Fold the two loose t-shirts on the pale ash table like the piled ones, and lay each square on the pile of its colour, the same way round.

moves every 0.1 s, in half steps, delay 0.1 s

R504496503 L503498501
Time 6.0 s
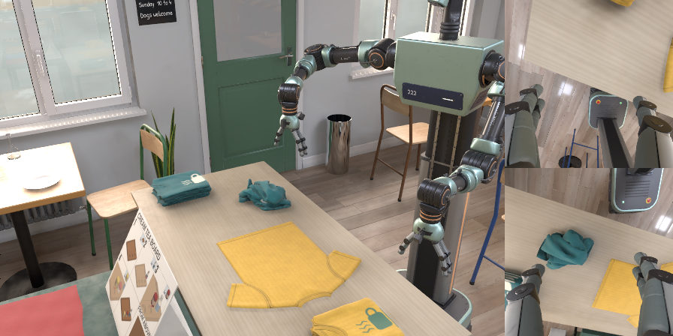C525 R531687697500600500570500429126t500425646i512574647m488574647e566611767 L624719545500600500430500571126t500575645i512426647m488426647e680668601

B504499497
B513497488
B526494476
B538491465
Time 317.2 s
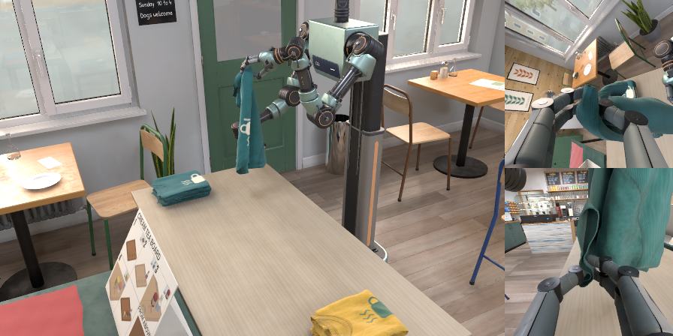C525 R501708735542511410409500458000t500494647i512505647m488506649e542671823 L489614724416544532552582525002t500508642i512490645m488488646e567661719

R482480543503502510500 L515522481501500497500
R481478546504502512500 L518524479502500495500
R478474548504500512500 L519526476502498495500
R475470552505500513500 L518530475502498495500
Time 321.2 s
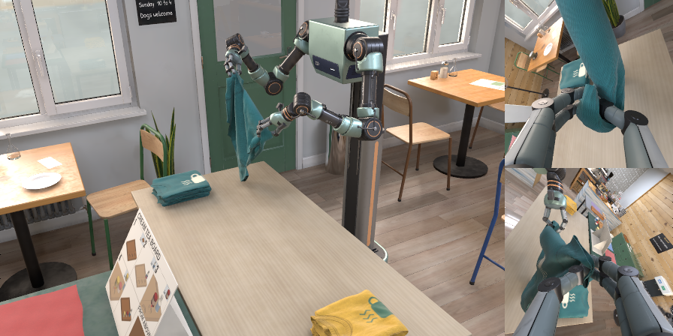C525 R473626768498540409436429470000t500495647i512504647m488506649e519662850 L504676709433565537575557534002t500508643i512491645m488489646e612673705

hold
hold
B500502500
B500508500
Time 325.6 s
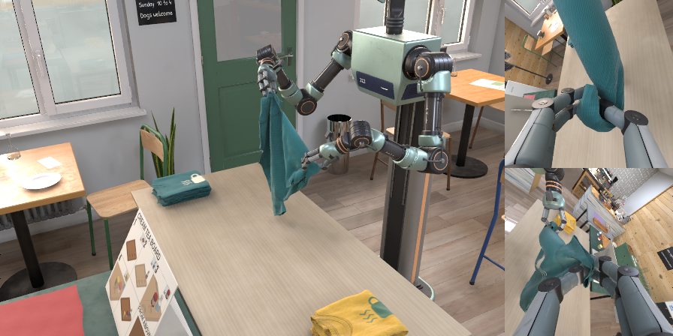C525 R511623683499541409437429468000t500495647i512504647m488506649e552660765 L542677627432564536573557537002t500508643i512491645m488489646e650674629

R504448498500506504500 L484510525503504501500
R504444498499506507500 L484512526503504501500
R504444500499506507500 L484512526503504501500
R504444500501506506500 L484514526503504501500
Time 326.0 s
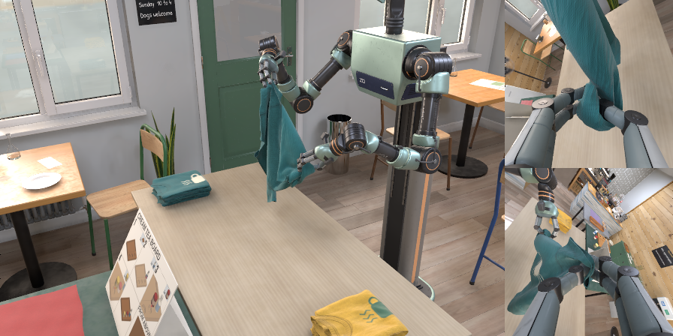C525 R511612683494541409439426471000t500495647i512504647m488506649e547656760 L538679632433563539574557536002t500508643i512491645m488489646e645676636

R504448500500506504500 L486512525501504502500
R505450497500504504500 L488512524502504504500
R504456498500504504500 L490510519503504501500
R504462500500504504500 L492508515503504501500i500514494m500516493
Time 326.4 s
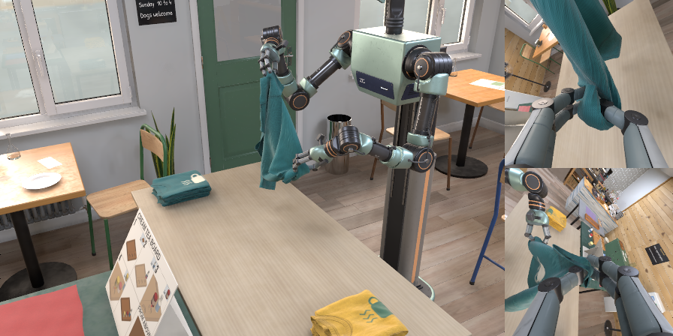C525 R511602682489541410441424473000t500495647i512504647m488506649e542650755 L535682637433561542574557535002t500508643i512491645m488489646e642677642

R504478500 L496504509t500495497i500503498m500505497
R504490503 Lt500518503i500483502m500485501
Lt500532503i500472502m500476501
Lt500533503i500472502m500468501
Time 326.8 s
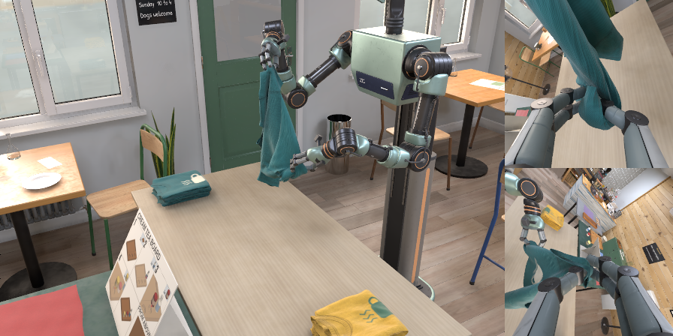C525 R511599682487541410441423473000t500495647i512504647m488506649e541649753 L534683639433561543575557534014t500515644i512484646m488483646e641677643

Lt500530500i500477500m500477500
Lt500512499i500488499m500488499
Lt500503499
Lt500498500
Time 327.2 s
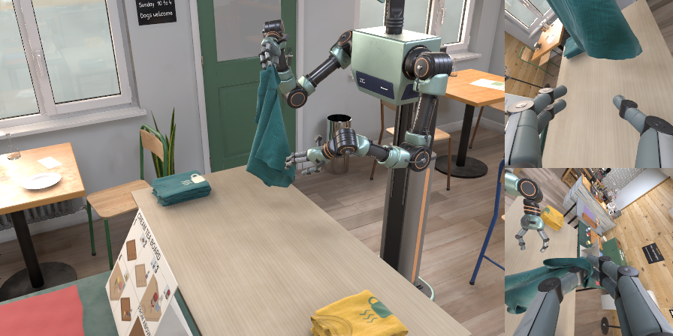C525 R511599682487541410441423474000t500495646i512504647m488506649e541648754 L534683639434561543575557534072t500547645i512458647m488457646e641677643

R503498501
hold
R503494501 L505496497499500503500
R502488499 L509494491
